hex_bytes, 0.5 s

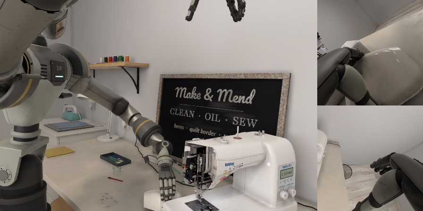R 112 -134 507, 0 100 0, 100 0 -4, 81, tips 13 -10 103, 18 89 104, 3 90 105, -11 90 102, -24 88 86. L 23 440 846, 2 96 -27, -4 27 96, 81, tips 14 19 98, 17 -98 99, 3 -98 100, -10 -97 98, -24 -90 84. Camera 472, 0 11 99, 100 -2 0

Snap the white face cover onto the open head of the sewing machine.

8008008008008008000008008008008008008008008008008008008008008008008A18135798008008000007E880B800800800800800800800800800800800800800
